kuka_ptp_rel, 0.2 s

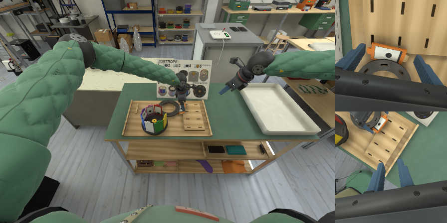R joints 117 67 -126 125 -95 49 13, 682 -294 303, 31 31 -90, 70 -71 0, 26. L joints 92 13 -120 85 -81 47 -31, 802 -118 84, 2 -23 -97, -99 15 -6, 100. Torso joints 887. Base. Head 0 48. Camera 145 -5 744, 66 1 -75, 1 -100 0

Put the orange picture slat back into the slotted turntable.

R: PTP_REL {A1 -0.05, A2 -0.06, A3 0.01, A4 0.00, A5 -0.05, A6 -0.04, A7 0.08}
L: PTP_REL {A1 -0.02, A2 0.06, A3 -0.01, A4 0.02, A5 -0.02, A6 -0.01, A7 -0.04}
